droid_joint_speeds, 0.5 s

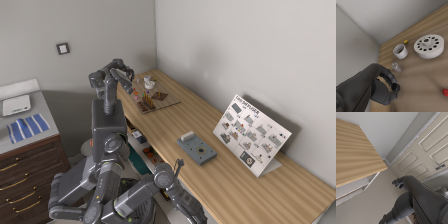R joints 119 111 -72 114 -109 97 -141, 299 -602 184, 0 0 -100, 70 -72 0, 96, tips 15 -12 123, 21 106 124, 4 106 125, -13 107 122, -28 104 102. L joints 100 106 -86 58 98 -56 -15, 269 832 51, 0 0 -100, -81 -59 0, 16, tips 15 -29 124, 24 -61 125, 6 -59 126, -10 -40 61, -21 -39 55. Torso joints 164. Base. Camera 90 -1040 1033, 22 78 -59, 96 -28 -1

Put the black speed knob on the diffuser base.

[0.00, 0.00, 0.00, 0.00, 0.00, 0.00, 0.00, 0.00, 0.000, 0.000, 0.000, 0.000, 0.000, 0.000, 0.000, 0.000, 0.000, 0.000, 0.000, 0.000, 0.000, 0.000, 0.000, 0.04, 0.11, 0.44, 0.45, -0.15, -0.45, 0.03, 0.99, 0.000, -0.009, -0.005, 0.000, 0.002, 0.000, -0.001, 0.004, -0.001, 0.000, -0.002, -0.006, -0.002, -0.002, -0.005, -0.001, 0.000, 0.000, 0.000]
